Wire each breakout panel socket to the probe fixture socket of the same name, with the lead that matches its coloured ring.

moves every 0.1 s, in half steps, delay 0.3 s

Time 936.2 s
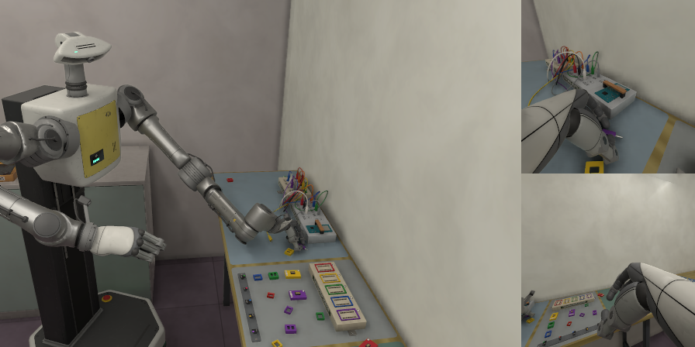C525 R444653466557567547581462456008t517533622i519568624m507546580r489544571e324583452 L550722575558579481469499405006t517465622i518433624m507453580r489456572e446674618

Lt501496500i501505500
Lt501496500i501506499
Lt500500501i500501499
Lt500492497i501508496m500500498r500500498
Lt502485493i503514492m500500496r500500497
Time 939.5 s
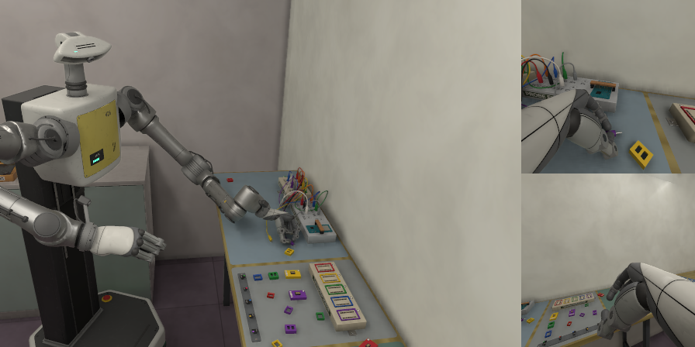C525 R444653466557567547581462456008t517533622i519568624m507546580r489544571e324583452 L540721581537579450419500441000t518460622i519439623m507451567r489454560e442688657

L498498501t499506500i499494501m500500501r500500501
Lt499506500i498492500m500501506r500502505
Li499495500m500502508r500503507
Lm500502508r500503507
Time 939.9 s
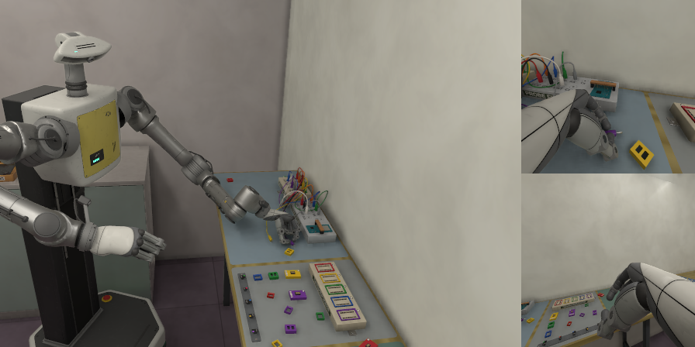C525 R444653466557567547581462456008t517533622i519568624m507546580r489544571e324583452 L540722581536579450419500441002t518462622i519437623m507451567r489454560e442688657

L498496501500502500500m500500506r500501506
Lm500500502
L500496503m500500502
L500490503m500500502r500500501
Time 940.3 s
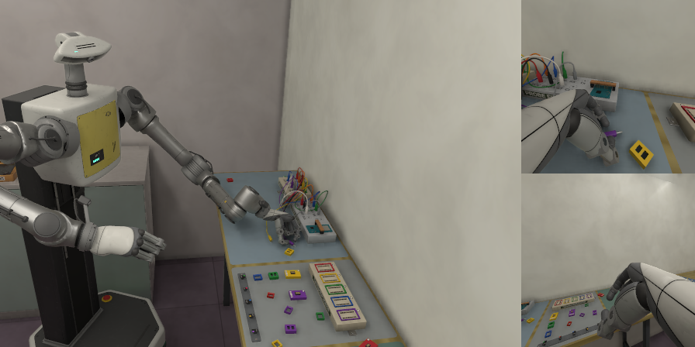C525 R444653466557567547581462456008t517533622i519568624m507546580r489544571e324583452 L540722581536579450419500441009t517468622i518431624m507453576r489457568e442688657

L493486511
L483484524
L480486529
L481488528
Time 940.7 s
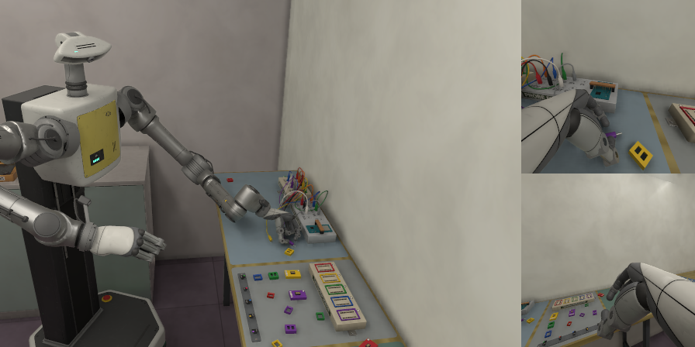C525 R444654466557567548581462456008t517533622i519568624m507546580r489544571e324583452 L540720581536579450419500442009t517468622i518431624m507453579r489457571e442688658

L486492518
L493496508
L497498502
hold
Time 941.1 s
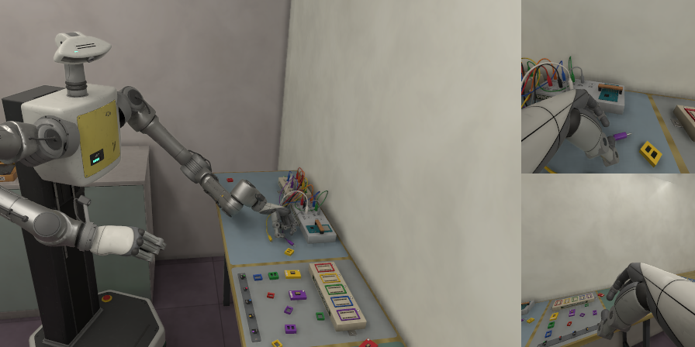C525 R444653466557567547581462456008t517533622i519568624m507546580r489544571e324583452 L536718587536579450419500441009t517468622i518431624m507453579r489457571e440689664

hold
L508506488
L519512475
L517516474e515490470
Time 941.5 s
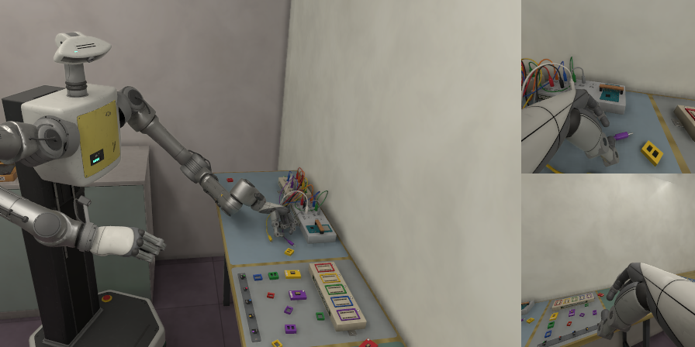C525 R444654466557567548581462456008t517533622i519568624m507546580r489544571e324583452 L536718587536579450419500442009t517468622i518431624m507453579r489457571e440689664

L511518481500502500500
L505514493
L500510500
hold
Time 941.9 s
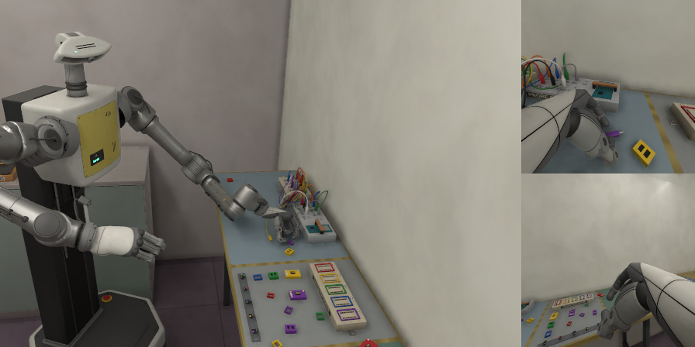C525 R444654466557567547581462456008t517533622i519568624m507546580r489544571e324584452 L539721582536579450419500442010t517468622i518431624m507453580r489457571e442688659

hold
hold
Lt500499500i500502500
Lt501496500i501505500
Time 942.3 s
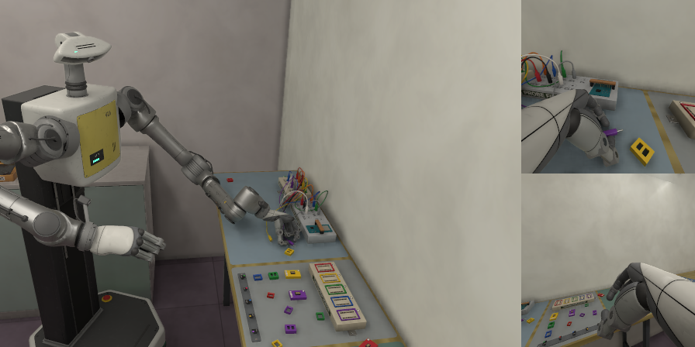C525 R444653466557567547581462456008t517533622i519568624m507546580r489544571e324583452 L540723581536579450418500442009t517468622i518431623m507453580r489457571e442688658

hold
Lt501496500i501505500
Lt500496500i500505500
Li500505500
L500502503t500496500i500505500
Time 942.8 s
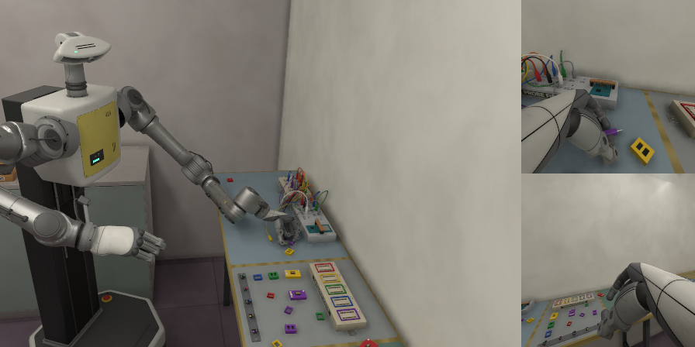C525 R444653466557567547581462456008t517533622i519568624m507546580r489544571e324584452 L540723581536579450418500442004t517465622i519435624m507453580r489457571e442688658

Lt500497499i501504498
Lt501488495i502512493m500500498r500499498
Lt502480491i504519487m500500496r500500497
L498500501t502478491i504520487r500500497
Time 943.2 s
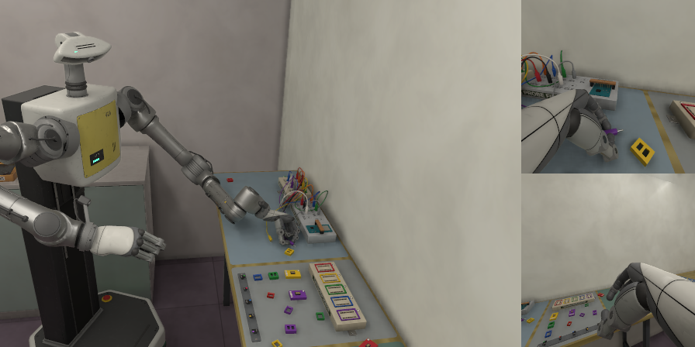C525 R444653466557567547581462456008t517533622i519568624m507546580r489544571e324584452 L540723581536579450418500442000t518463622i519439624m507453580r489457571e442688658

L498492504t502478491m500500497r500500497
L498484504t502478491m500500497r500500497
L498474501t501484494i502516491m500500497r500500497
L498468501t500489496i501511494m500500497r500499497
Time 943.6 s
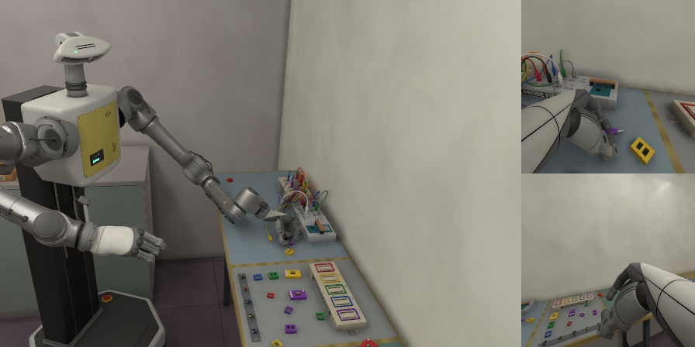C525 R444654466557567547581462456008t517533622i519568624m507546580r489544571e324584452 L540723581535579450418500442000t518461621i520441623m507453575r489457567e442688658

L498466501t500492498i500509496m500500497r500499497
L500470503t500492497m500500497r500499497
L500480503t501491497m500500497
hold
